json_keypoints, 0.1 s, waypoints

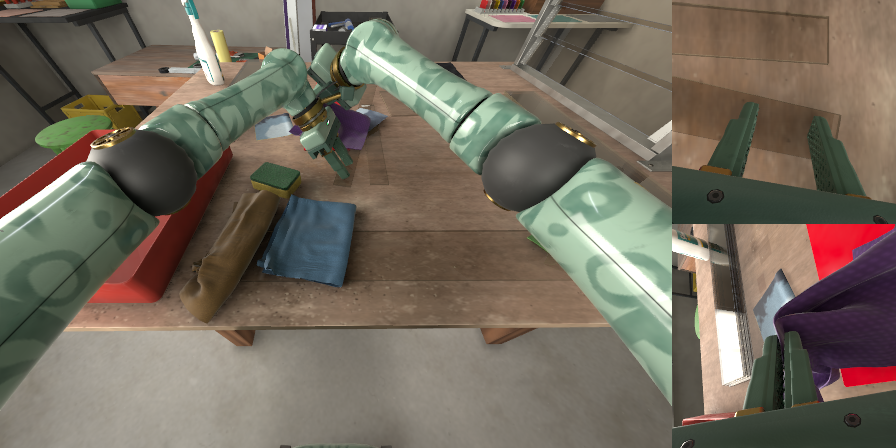R 845 46 127, 66 50 -56, 0 -75 -67, 4. L 712 -21 21, -9 -54 -83, -98 19 -1, 41. Base. Head 0 50. Camera 262 0 347, 64 0 -77, 0 -100 0
{"right": {"points": [765.1, -13.8, 194.1, 844.8, 55.0, 135.2, 844.8, 37.3, 119.4]}, "left": {"points": [722.7, 44.3, 121.6, 681.6, -14.9, 21.0, 741.5, -26.5, 21.8]}, "base": [0.0, 0.0, 0.000], "head": [0.002, 0.873]}

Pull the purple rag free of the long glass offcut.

{"right": {"points": [766.3, -13.8, 192.9, 845.9, 55.8, 134.7, 845.9, 36.6, 117.5]}, "left": {"points": [723.3, 43.6, 115.0, 680.7, -14.7, 14.4, 740.7, -26.5, 14.4]}, "base": [0.0, 0.3, 0.000], "head": [0.015, 0.876]}
